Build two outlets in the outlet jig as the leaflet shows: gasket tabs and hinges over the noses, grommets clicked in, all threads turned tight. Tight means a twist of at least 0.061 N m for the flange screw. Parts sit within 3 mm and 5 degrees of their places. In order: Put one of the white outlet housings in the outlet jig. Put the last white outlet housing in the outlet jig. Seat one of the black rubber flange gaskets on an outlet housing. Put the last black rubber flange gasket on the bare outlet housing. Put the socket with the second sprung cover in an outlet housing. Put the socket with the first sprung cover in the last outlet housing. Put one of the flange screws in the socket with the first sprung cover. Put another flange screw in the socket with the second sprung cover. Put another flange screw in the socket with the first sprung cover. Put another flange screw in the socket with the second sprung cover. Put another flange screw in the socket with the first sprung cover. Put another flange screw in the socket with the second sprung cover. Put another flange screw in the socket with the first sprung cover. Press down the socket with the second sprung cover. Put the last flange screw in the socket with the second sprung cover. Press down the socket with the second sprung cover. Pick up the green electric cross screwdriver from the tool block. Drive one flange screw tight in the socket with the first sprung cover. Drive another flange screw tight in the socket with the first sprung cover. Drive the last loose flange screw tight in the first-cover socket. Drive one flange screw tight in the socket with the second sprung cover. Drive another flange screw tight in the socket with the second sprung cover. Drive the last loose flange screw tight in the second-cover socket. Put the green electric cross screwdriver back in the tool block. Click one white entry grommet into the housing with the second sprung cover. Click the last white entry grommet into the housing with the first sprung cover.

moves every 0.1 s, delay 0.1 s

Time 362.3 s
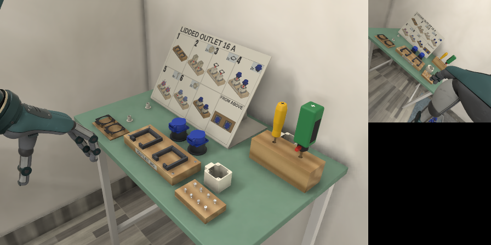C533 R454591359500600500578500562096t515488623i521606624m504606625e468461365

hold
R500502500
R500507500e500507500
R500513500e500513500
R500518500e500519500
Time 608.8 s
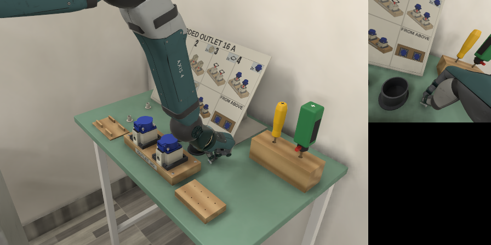C533 R531646436492594533595497532000t514538624i518549625m506544569e485517384

R501474490490490496500t500485500i498522503m500500504
R498475486488487495500t501483500i498526502m500500505
R497479485488487496500t500488500i498520500
R498483488490489497500
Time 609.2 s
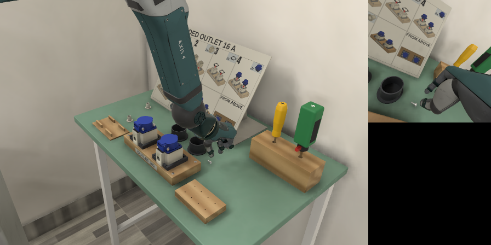C533 R531637431494598520589496546013t514526624i516565628m506543573e485506382

R498490493494493498500t500499500i499501498
R499496497497497499500t501501500
Ri500497499
hold
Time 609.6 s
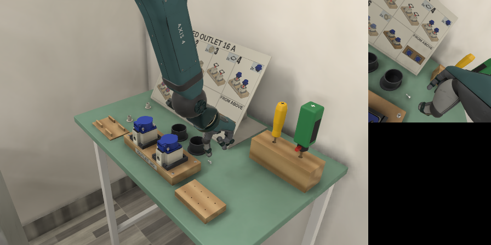C533 R531632427497600509583498556022t514521624i515573626m506544574e485500381

hold
Rt500500501i500501501
Rt500493502i499510502
Rt500480502i499523501
Rt500471499i500530497
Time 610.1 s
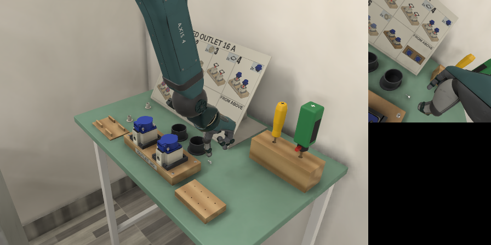C533 R531632427496600509583498556027t515518625i515578627m506544574e485500381

Rt500473497i501524495
hold
hold
hold
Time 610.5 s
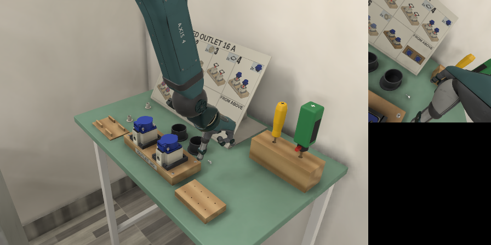C533 R531632427496600509583498556068t515489623i515602625m506544574e485500381

Ri500504499
hold
hold
hold
Rt500515501i499489501
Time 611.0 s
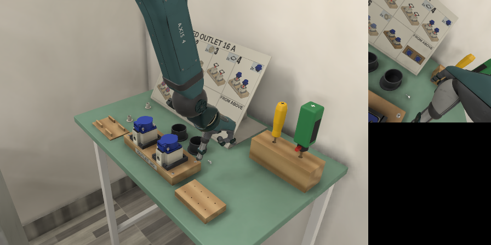C533 R531632427496600509583498556072t515488623i515606624m506544574e485500381

Rt500517499
Rt500515497i500486499
Rt500510491i500486489
Rt501512485i501485483
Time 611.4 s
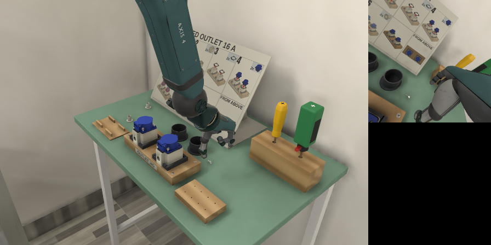C533 R531632427496600509583498556047t515505622i515591624m506544574e485500381

Rt501510486i501489485
Rt501511491i501490493
Rt501510496i501490498
Rt501513499i501488500
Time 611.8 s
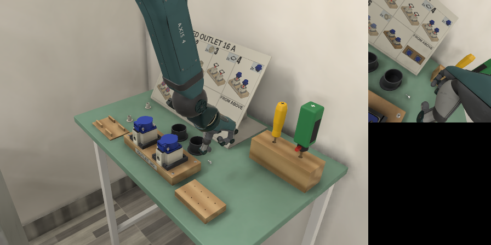C533 R531632427496600509583498556025t516519607i516574608m506544574e485500381

Ri501490500
Ri501495500
Ri501496500
Rt500499500i500498499
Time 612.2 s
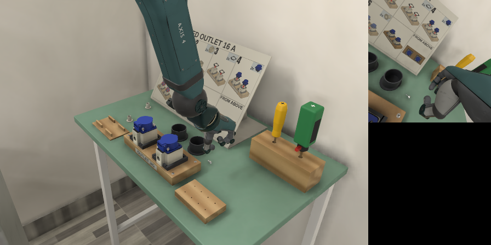C533 R531632427496600509583498556009t517530607i518564608m506544574e485500381

Rt500502497i501490496m500500498
Rt500502500i500499500m499500500
Rt501507497i501494497m500500498
Rt500501501i499504502m500500501
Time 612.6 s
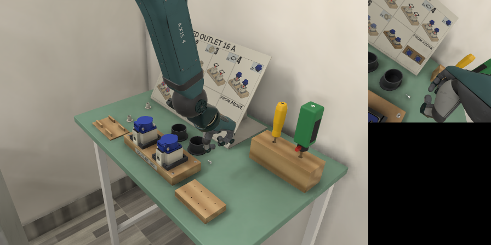C533 R531632427496600509583498556004t517532606i518558607m506543573e485500381

hold
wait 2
Ri500501500
hold
hold
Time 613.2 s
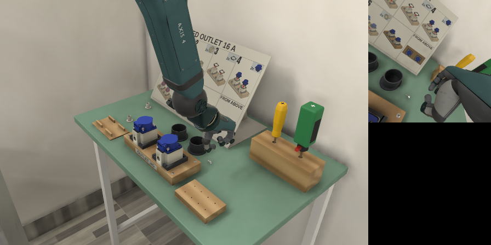C533 R531632427496600509583498556005t517533606i518562608m506544574e485500381

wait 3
R499503502
R497508506501500501500
R496511508
R496512508
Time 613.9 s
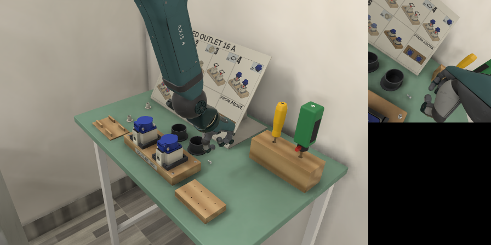C533 R530634428496599510583498556005t517533606i518562608m506544574e485501381

R497512509501499500500
R496513509
R497512509
R496512508500499501500
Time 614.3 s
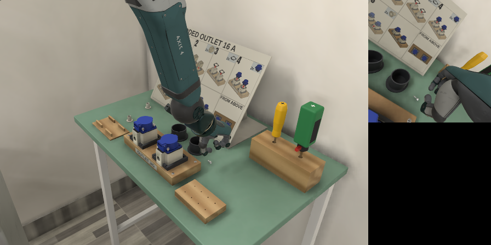C533 R529639432495599511582498557005t517533606i518562608m506544574e484507384

R497508506
R499504503501500500500
hold
hold
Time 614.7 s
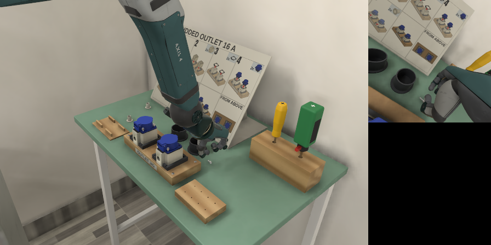C533 R528643435494599511582499557005t517533606i518562608m506544574e484511385

hold
R500506499
R500512499
R500514499
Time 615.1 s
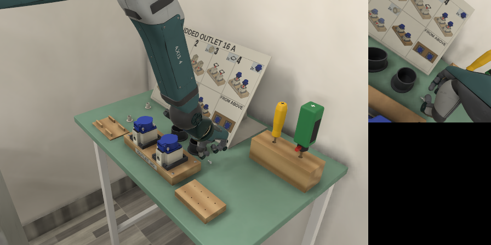C533 R528645434494599511582498557005t517533606i518562608m506544574e484512385

R500513499
R500511499
R499509499t500498501
R498506498
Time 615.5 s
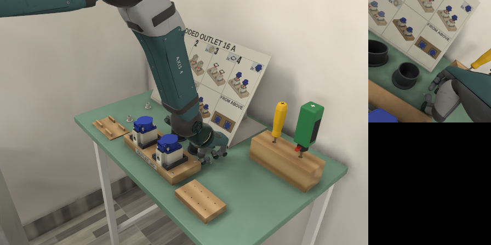C533 R528650435494599511582498557004t517534606i518562608m506544574e484517385

Rt500497501
Rt500496501
hold
Rt500495502
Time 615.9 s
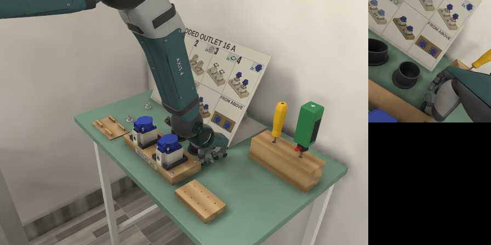C533 R528650435494599511582499557004t518534606i518562608m506544574e484518385

hold
Rt500501501i500495500
Rt500502500
Rt500503500i500495500
Rt500502500i501495500
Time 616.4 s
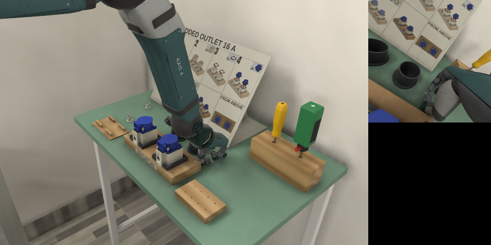C533 R528650435494599511582499557001t517535606i518559608m506543574e484518385

Ri501495500
Rt500501500i501495499
Rt500501500
Rt500503501i500498500
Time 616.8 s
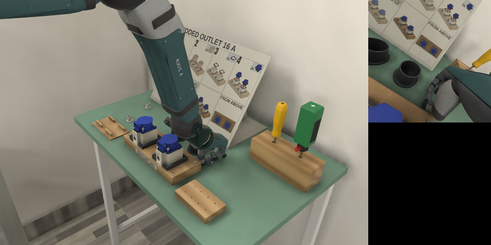C533 R528651434494599511582499557000t518539606i519553608m506543574e484518385

Rt500498500i499500500
Rt500500499i500498499m500500499
Rm500500497
Rt500501499i501497498
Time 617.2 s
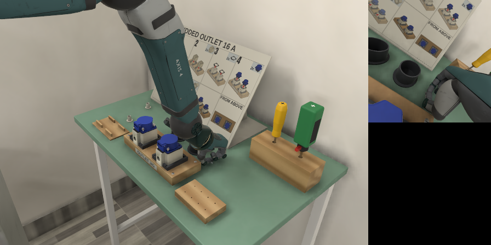C533 R528651434494599511582499557000t518539606i519553608m506543574e484518385

Rm500500497
Rm500500497
Ri500497499
hold
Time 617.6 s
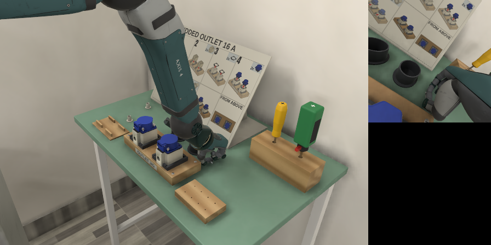C533 R528651434494599511582499557000t518539606i519553608m506544570e484518385

R500499499
R500497499
R500495499
R500494500
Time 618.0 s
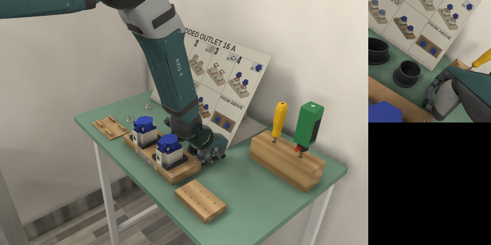C533 R528650434494599511582499557000t518539606i519552608m506544569e484518385

R500494500
R500493500
R500495500
hold
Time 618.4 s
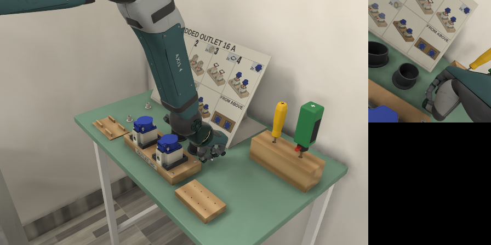C533 R528647434494599511582498557000t518539606i519552608m506543569e484515385

hold
hold
R502491498501503501500
R504483495503507503500
R510487488507516507500
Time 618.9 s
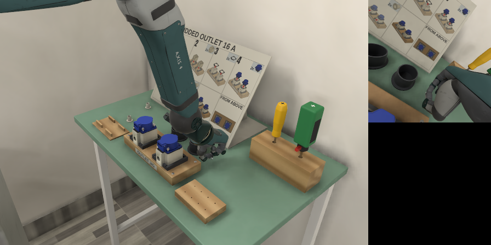C533 R528646434494599512583498556000t518539606i519552608m506543569e484513385

R515495482512525511500
R518499480514529512500
R518501479514528511500
R516503479513527510500
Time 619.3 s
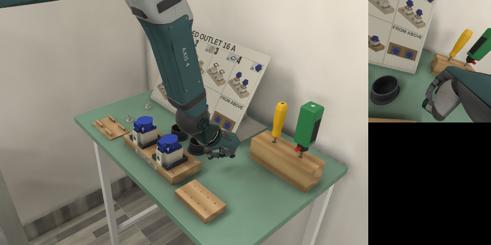C533 R534642428487594531597505525000t518539606i519552608m506543569e488510380

R515505482512524509500
R510511488508516506500
R505516493504508503500
R503515497
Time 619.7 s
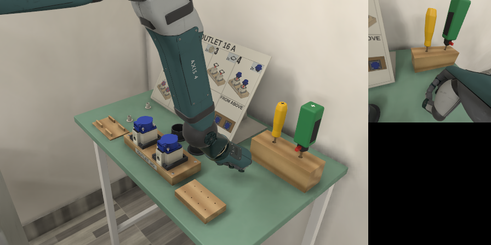C533 R539644422488586550598518493000t518539606i519552608m506543569e491514376

R501511498
R500505499
hold
R500500500
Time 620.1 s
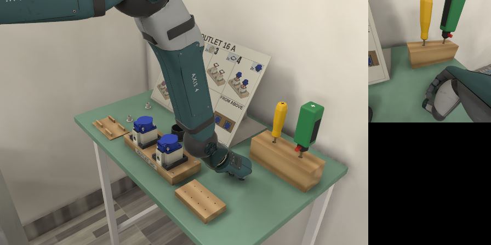C533 R540649421489585551598518491000t518539606i519552608m506543569e492518376

hold
Rt500501500i500499499
hold
Rt500499500i500501500
Rt500496500i500503500
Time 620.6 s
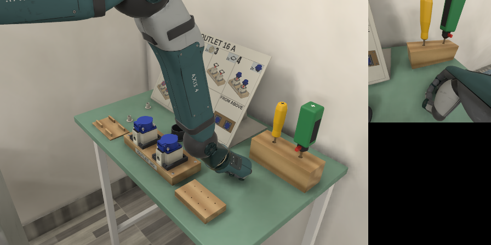C533 R540649421489585551598518491000t518539606i519552608m506543569e492519376

Rt500493500i499509500m500500501
Rt500495500i499509500m500500502
Rt500497501i499507500m500499503
Rm500499503
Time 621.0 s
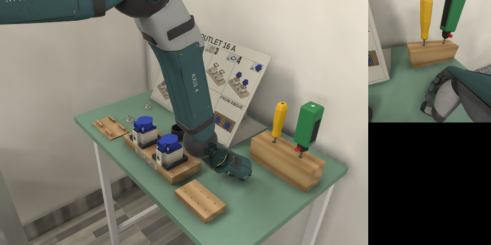C533 R540649421489585551598518491003t518533606i518560608m506543570e492519376

Rt500499501m500500502
Rt500499500m500501502
R500499499501500499500
R499494495504501495500
R497489491507502492500m500500501
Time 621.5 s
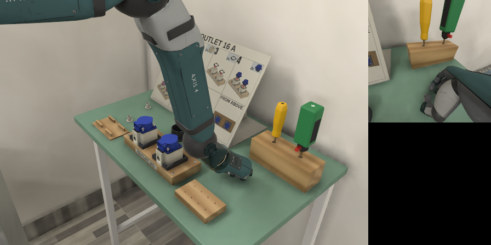C533 R540649421490585553598517491005t518532606i518562608m506543573e492518376

R496491488509503489500
R496495486510503488500
R496497488509503489500
R496498491507502491500
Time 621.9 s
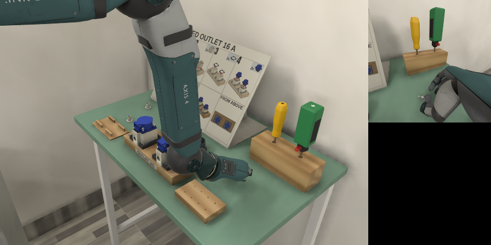C533 R539645416506577563599502488006t518532606i518562608m506543574e493519374

R497500495504501495500
hold
hold
R502504506501500500500
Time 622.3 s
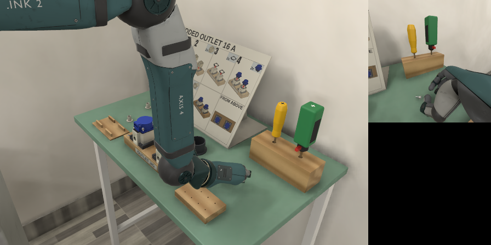C533 R539644415511573567599497487006t518532606i518562608m506543574e493522373

R503508512501499500500
R502510514501499501500
R502509513501499501500
R502509508
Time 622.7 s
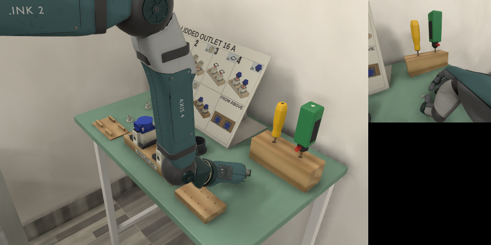C533 R540648420510572568599498488006t518532606i518562608m506543574e492525375

R501508503
R500505501
hold
hold
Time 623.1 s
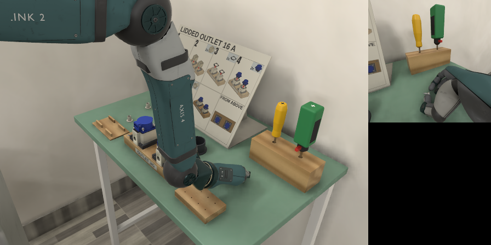C533 R540651421509572569599498488006t518532606i518562608m506543574e491529375

hold
R500501500
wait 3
R500501500
hold
hold
Rt499505500i500495500
hold
hold
Ri501495500
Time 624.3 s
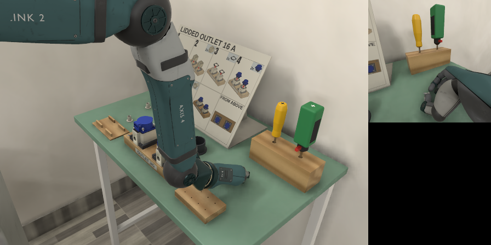C533 R540651421509572569599498488001t518535606i518559608m506543574e491529375

Ri501495500
Rt500496500i501495500
Rt500498500i500499499
Rt500499499m500500498
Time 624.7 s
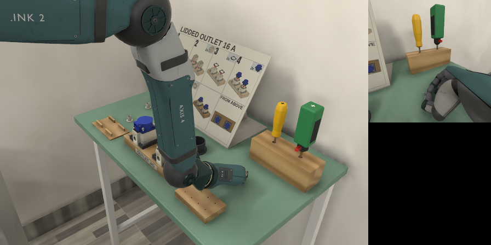C533 R540651421509572569599498488000t518536606i519554608m506543574e491529375

Rt500503500i500499499m500500497
Rm500500497
Rt499502500m500500497
Ri500498499m500500497
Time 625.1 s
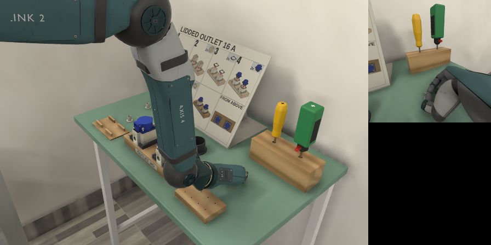C533 R540651421509572569599498488000t519536606i519554608m507543571e491530375

hold
R500500500
R500499500
R500497500
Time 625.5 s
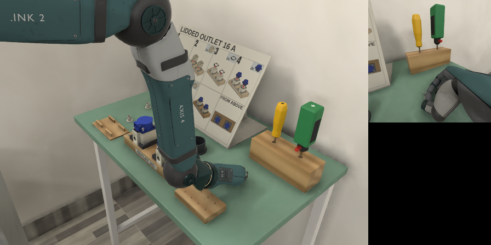C533 R540651421509572569599498488000t518536606i519554608m507543569e491529375

R500495500
R500493500
R500492500
R500494500
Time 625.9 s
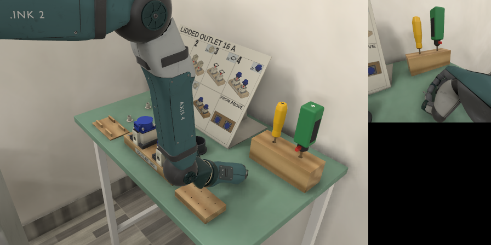C533 R540649421509572569599498488000t518536606i519554608m507543569e492527376

hold
hold
hold
R499491495494496496500
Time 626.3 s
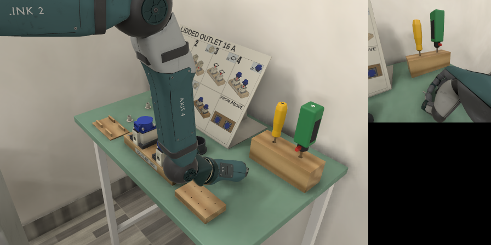C533 R540647421509572569599498488000t518536606i519554607m507543569e492526376

R497483490487491491500
R496484486481486487500
R494490484477483485500
R493493483476482484500t501502499i500498500
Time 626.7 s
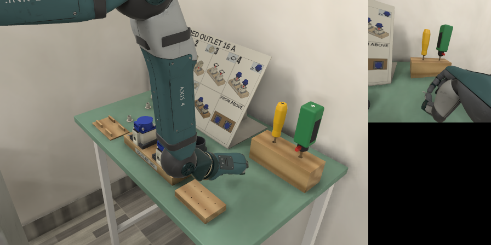C533 R539642415512584553598482507000t518536606i519554607m507543569e493519374

R493494484476482484500
R493494484475481484500
R492495484475481485500
R492494485475481485500
